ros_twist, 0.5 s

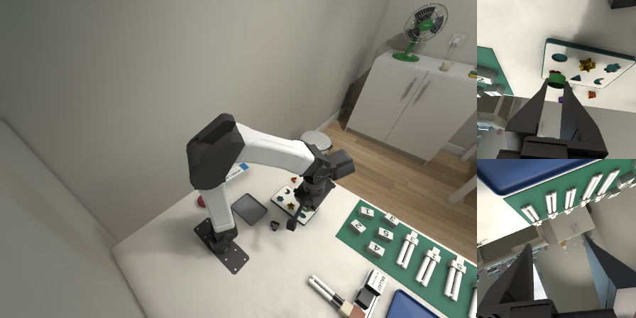R 291 -332 124, 78 24 -58, -12 96 24, 75. L 320 165 69, 42 0 -91, 2 100 1, 24. Camera -102 58 649, 51 51 -69, 70 -71 0

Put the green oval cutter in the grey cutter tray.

right_twist: {linear: {x: 0.000, y: 0.000, z: 0.000}, angular: {x: 0.00, y: 0.00, z: 0.00}}
right_gripper: {position: 0.075}
left_twist: {linear: {x: -0.067, y: 0.092, z: 0.004}, angular: {x: -0.01, y: 0.01, z: 0.44}}
left_gripper: {position: 0.021}
